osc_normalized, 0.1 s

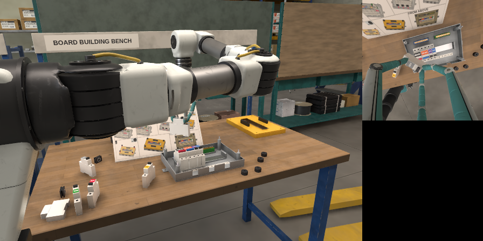R 468 -531 210, 0 0 -100, -71 -71 1, 29, tips 0 -51 201, 5 0 199, -6 0 199. Base. Camera -373 -204 497, 89 -33 -30, -35 -93 -3

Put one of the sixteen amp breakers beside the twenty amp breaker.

[-0.014, -0.107, 0.004, -0.001, -0.003, -0.231, 0.62, 0.000, 0.000, 0.000, 0.000, 0.000, 0.000, 0.000, 0.000, 0.000, 0.000, 0.000, 0.000]
